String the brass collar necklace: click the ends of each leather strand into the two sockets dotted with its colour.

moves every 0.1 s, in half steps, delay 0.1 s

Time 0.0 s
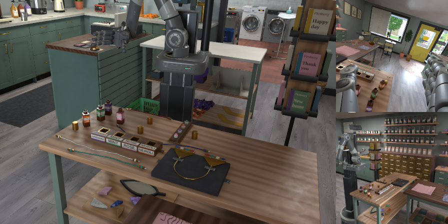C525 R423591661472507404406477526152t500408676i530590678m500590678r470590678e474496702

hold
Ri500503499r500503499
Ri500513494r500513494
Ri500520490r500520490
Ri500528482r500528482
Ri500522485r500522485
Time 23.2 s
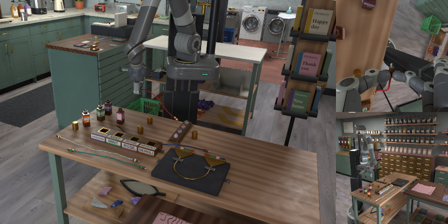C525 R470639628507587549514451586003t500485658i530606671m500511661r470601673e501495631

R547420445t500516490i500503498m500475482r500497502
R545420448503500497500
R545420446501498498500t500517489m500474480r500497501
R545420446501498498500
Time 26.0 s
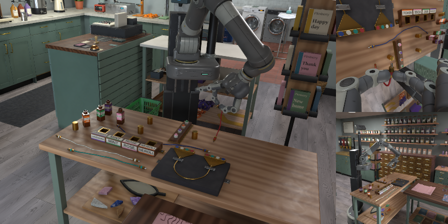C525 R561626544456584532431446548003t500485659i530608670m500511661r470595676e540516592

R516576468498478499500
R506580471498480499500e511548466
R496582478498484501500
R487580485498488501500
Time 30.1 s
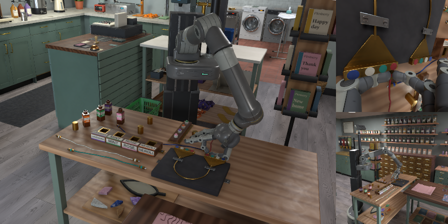C525 R553675528451585520421447530002t500485659i530608670m500511661r470594676e544548572

hold
R498498494
R502498499e494498500
hold
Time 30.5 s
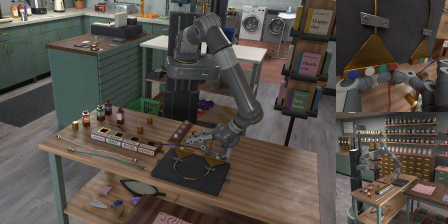C525 R553675528451585519420447530002t500485659i530608670m500511661r470594676e544548572

R499498498
hold
hold
Rt500508495m500485490
Rt500499500m500499500
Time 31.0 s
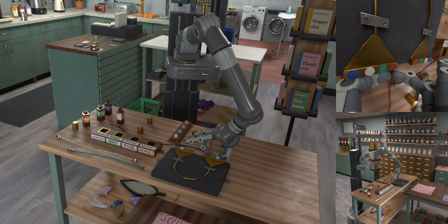C525 R553675528451585519420447530002t500485659i530608670m500511661r470594676e543548571

Rt500498500m500501500
Rt500497500m500503500
Rt500496500m500504500
Rt500493500i500505497m500508500r500509496
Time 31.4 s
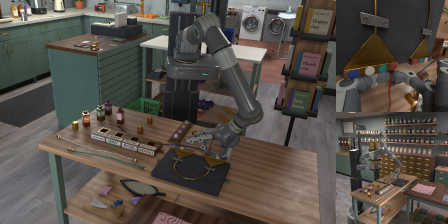C525 R553675528451585519421447530006t500484658i530608670m500512661r470594676e543548572

Rt500493500i500509494m500506499r500519490
Rt500494499i500507495r500523486
Rt500495499i500506495r500519487
Ri500508494
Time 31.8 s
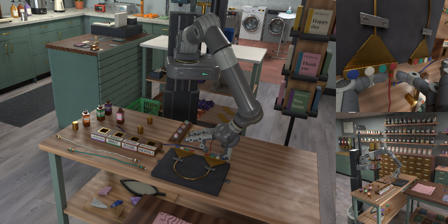C525 R553675528451585519420447530018t500478658i530615665m500519660r470613666e543548572

R501496498t500498500i500505496r500508493
R505490495i500506495
R509482495t500497501i500505496m500502500
R512476497i500505496r500502498
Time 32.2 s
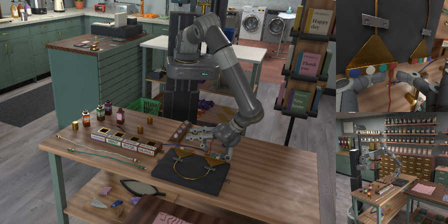C525 R553674528451585519421447530020t500475657i530619662m500519660r470623658e544548572

R515472510500500500500i500505496
R521472531500496500500t500499500
R523482560499492496500t500502500
R522496583498490492500t500503500e484448523
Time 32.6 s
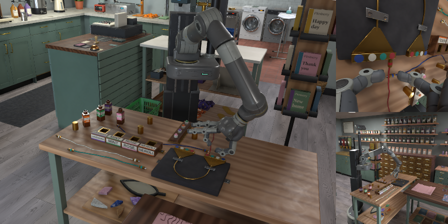C525 R557668532451585517420448528024t500473658i530624658m500521660r470624657e545543574

R518506599497490488500i500501499e476448526
R516508601496490485500t500502500e475448528
R516508601495490483500e475452528
R516508599497490482500t500501500e477458527
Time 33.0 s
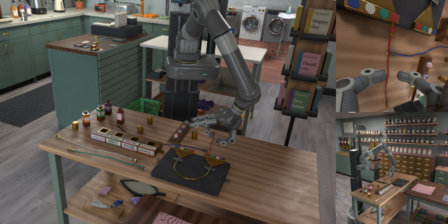C525 R561670553458590511413456523021t500476658i530625657m500521660r470624657e541531580

R516508599499490482500e480462526
R516510601498490480500e486464525
R515508589497490482500e491472521
R510506566499492488500e503478518
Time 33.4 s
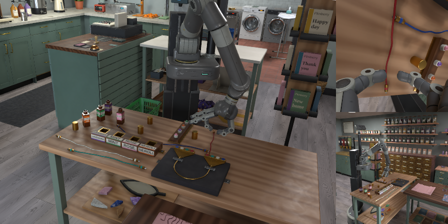C525 R565672575470595505406470517021t500477658i530625657m500521660r470624657e537522586

R507506548502494491500e535474529
R508504543502496491500e567464545
R509502539500496492500e570466549
R505500532498496494500e555476540
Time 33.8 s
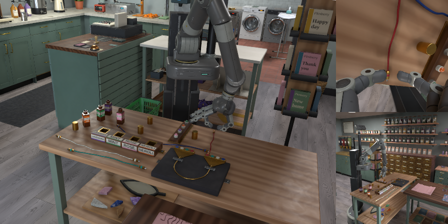C525 R567673586477597503404477513021t500477658i530625657m500521660r470625657e545515593

R502500520499498496500e535486528
Re514494513
R501500502
hold
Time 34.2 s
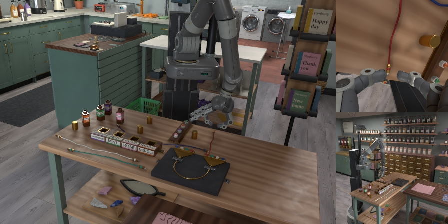C525 R568673590479598502403479512021t500477658i530625657m500521660r470625657e553511600

hold
R501514504502508499500e525508499
R501530504502514499500e548518499
R502536501e551524498
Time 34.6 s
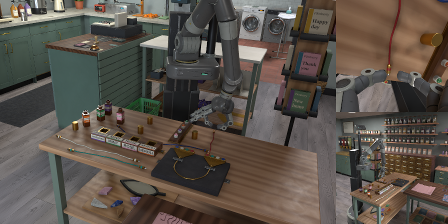C525 R568675590480598504403479515021t500477658i530625657m500521660r470625657e555512599

R500534500e547524497
R498526501
R498516501
R500508500
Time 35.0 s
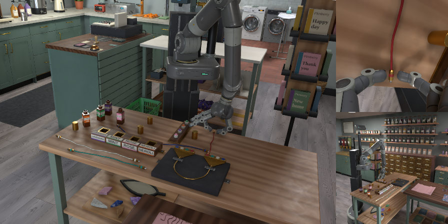C525 R568682590480598504404479517020t500477657i530625657m500521660r470625657e565517598

Rt500504501m500495500
hold
Rt500504501m500495500
Rt500504501m500495500
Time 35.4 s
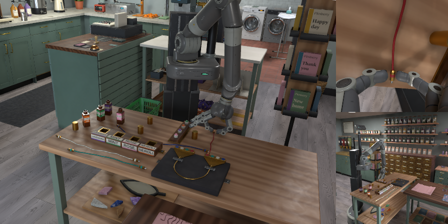C525 R568682590481598504403481517014t500480657i530625657m500517660r470625657e565517599

Rm500495500
Rt500504501m500495500
Rt500504500m500495500
Rt500504500m500501500
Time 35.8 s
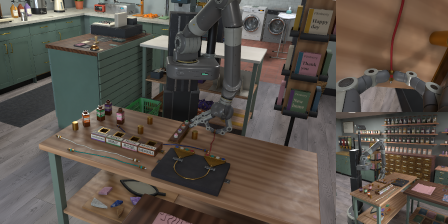C525 R568682590481598504404480517005t500483658i530625657m500512660r470625657e565517599

Rt500501499i500499501m500495498r500499501
Rt500501499i500496503m500495497r500497503
R496498501t500501499i500495504m500493497r500495504
R498492501i500495504r500495505e503494510
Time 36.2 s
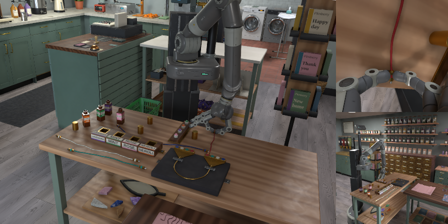C525 R568682590480598504404480517004t500484657i530622659m500511660r470623658e565517598

R500482500t500503499i500496503r500495504e503486518
R501472502i500496503m500494497r500496503e496478524
R498466501t500504498i500496503m500493496e491472527
R498462501t500505498i500497503m500492496r500497502e489470528
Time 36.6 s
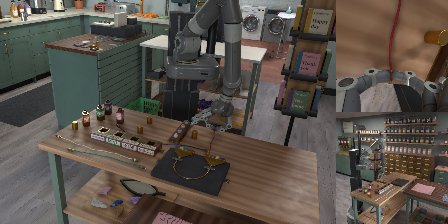C525 R568678591480598504404479517004t500484658i530617663m500511660r470617663e565514602

R500470500e491476521
R500486500t500506497i500497502m500491495r500497502e496490509
Ri500498501m500489494r500497502e499500502
hold
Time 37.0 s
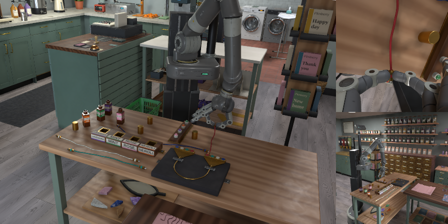C525 R568673590480598504404479517003t500484658i530614666m500511660r470614665e563509606

Rt500507496i500497502m500488493r500497502
hold
R495498491501494502500t500508495i500496503m500486492r500497502
R488496479499486504500e510500506
R476496461499474504500t500509495i500497502m500485491r500497502e505500503
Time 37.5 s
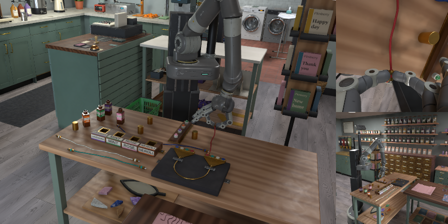C525 R567672590479598504404479515003t500484658i530611668m500511660r470611667e563510606

R468494447499462504500
R462492438499456504500t500510494i500497501m500484490r500497502
R461492436499454502500
R461494436498454501500t500511494i500498501m500482489r500497502
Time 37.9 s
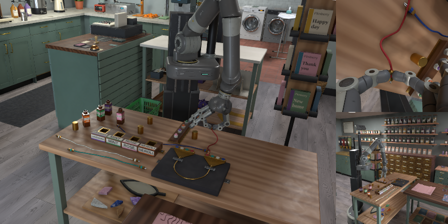C525 R562671581476597499403476494003t500484658i530608669m500510660r470609669e562510606

R461496436500454500500
R461496436500452500500t500512493i500498502m500481488r500497502
R459494437498452501500
R461492436498454501500t500513492i500497502m500480486r500497502
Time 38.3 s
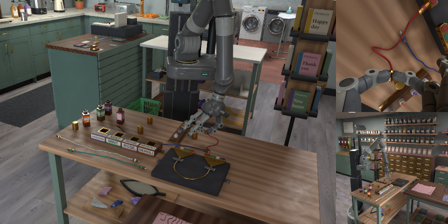C525 R552670565478597490413476456003t500484658i530606670m500510661r470606671e555510602

R462494438500454500500
R463496444500454500500t500514492i500497501m500478485r500497501
R469496451498452501500
R481496468498452501500t500514491i500497501m500477484r500497501e463498494
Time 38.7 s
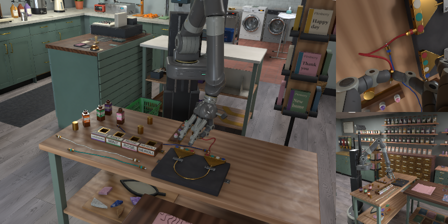C525 R544669551483597483435476428003t500484658i530603672m500511661r470602673e546510599

R489496484500452500500e466496497
R493498491500450500500t500515490i500497502m500476482r500498501e475496501
R496498495500450500500i500497502m500475482r500497502
R497500497500450500500
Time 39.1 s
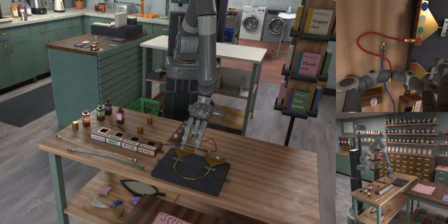C525 R541669546491597478466476409003t500485658i530600673m500511661r470600674e538510598

R495500497499450498500t500516489i500497501m500474481r500497502
R495500497499450498500
R495498497500450500500
R495500497498452501500i500499501r500498501
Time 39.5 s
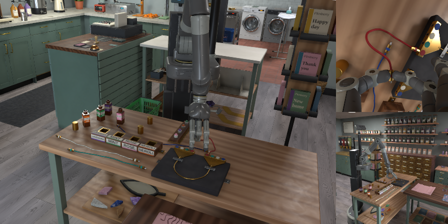C525 R541668545501597476504476403003t500485658i530596675m500511661r470597676e530510597

R495500495495452497500
R495500497493450496500
R493500498490452494500e496500501
R494500500487454491500e520498498
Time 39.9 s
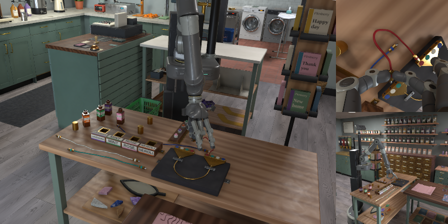C525 R540668544511596475539472412003t500485658i530596676m500511661r470595676e518511597

R496498499487456489500
R493498496487456489500
R488500495488456487500e470516488
R491502496487456485500
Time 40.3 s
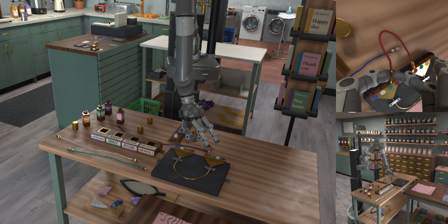C525 R539668544527592472564461434003t500485658i530595676m500511661r470595676e518511597

R495504495489458484500
R496510493492466488500
R497516488495474491500
R504524484498486494500
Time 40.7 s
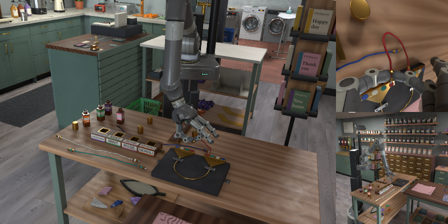C525 R538669543545586476576449460003t500485658i530595676m500511661r470595676e511516593

R505528482
R504522486
R504514493
R501506496
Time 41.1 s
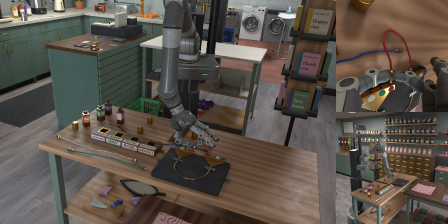C525 R539674539548585479577447465003t500485658i530595676m500511661r470595676e510522588

R499502498
hold
hold
hold
R499500498498498501500
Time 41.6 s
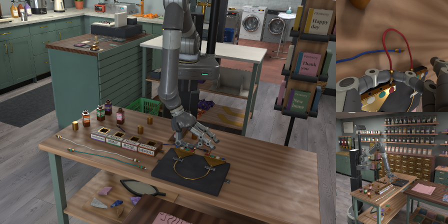C525 R539675539548585478577447465003t500485658i530595676m500511661r470595676e509523587

R497500497
R496500495
R498498492
R497498490
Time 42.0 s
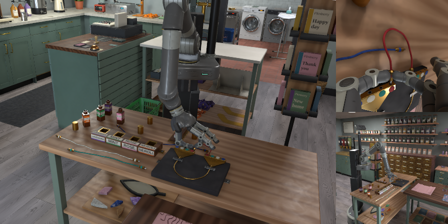C525 R539675538548585478578447466003t500485658i530595676m500511661r470595676e509524587

R495500491
R495500489
R496498487
R497498488
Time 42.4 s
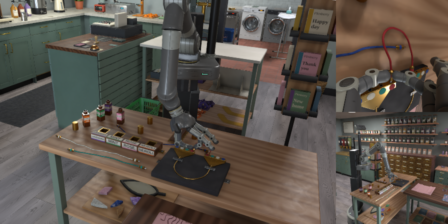C525 R538675537548585478578447466003t500484658i530595676m500510661r470595676e510524587

R497498488
R496498487
R496498485
R495498481
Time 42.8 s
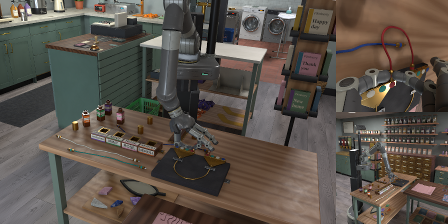C525 R538675535549585479578447466003t500484658i530595676m500510661r470595676e510525586

R494498479
R493498481
hold
hold
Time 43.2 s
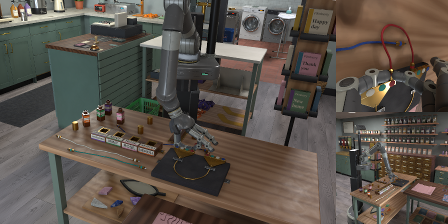C525 R537675535549585479578447466002t500484658i530595676m500510661r470595676e510525586

R498496494
R501496502
hold
R499498498
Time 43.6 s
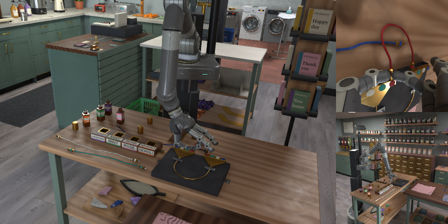C525 R537675535548585478577447466002t500485658i530595676m500510661r470595676e510525586

hold
hold
R500500500500500500500
hold
hold
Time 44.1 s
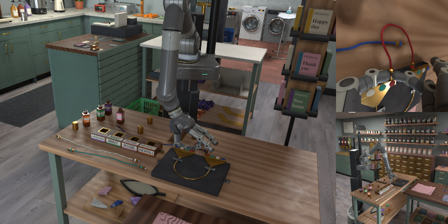C525 R537675535548585478577447466002t500485658i530595676m500510661r470595676e510525586

hold
Rt500510494m500483490
Rt500502499m500497498
Rt500499500m500501500
Rt500497500m500503500
Rt500496500m500504500
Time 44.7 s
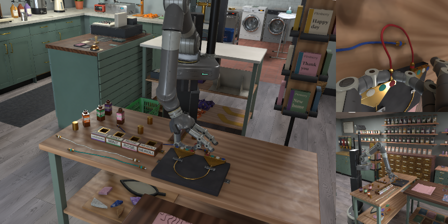C525 R537675535548585478577447466004t500484658i530595676m500511661r470595676e510525586

Rt500493500i500505497m500508500r500505497
Rt500493500i500517491r500517491
Rt500494500i500520488r500519489
Ri500519487r500517489
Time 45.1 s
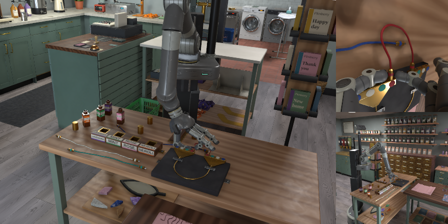C525 R537675535548585478577447466017t500478658i530606671m500518661r470605672e510525586

Ri500514489m500500499r500511492
R498496501t500499500i500510492r500511491
R494490502i500506495
R490482503t500495500m500505500r500504496
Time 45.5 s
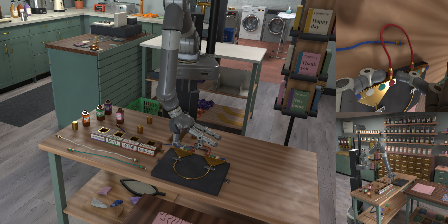C525 R537675535548585478577447466020t500475658i530622659m500518660r470621660e510525586

R487476504501500502500t500494500r500504496
R476470505497502505500i500501499
R456468506491510511500r500503497
R439470505486516516500
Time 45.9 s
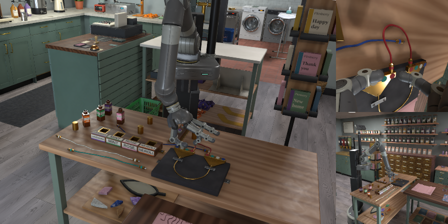C525 R533669536546586476578448465029t500471658i530624657m500523660r470620661e510520590

R437482503485516519500t500499500
R442492502487518518500t500504500r500503497
R444496501487518520500r500503497
R440496500490520524500r500503497e533486505
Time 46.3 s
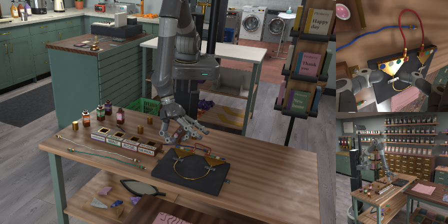C525 R519666536529587461580455460029t500471658i530624657m500523660r470619662e507514597

R432498501491524526500r500503497e562490493
R427496498491524526500r500503497e571496488
R412494498494528531500e577502484
R397494496497534534500r500505496
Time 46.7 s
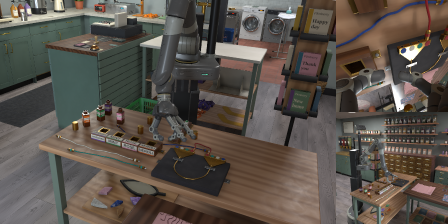C525 R503665536506588452579467448026t500474658i530624657m500523660r470616664e517512597

R393496495502536530500r500506495
R391496491508536527500
R388498492513536523500r500505496
R388498492515534517500r500505496
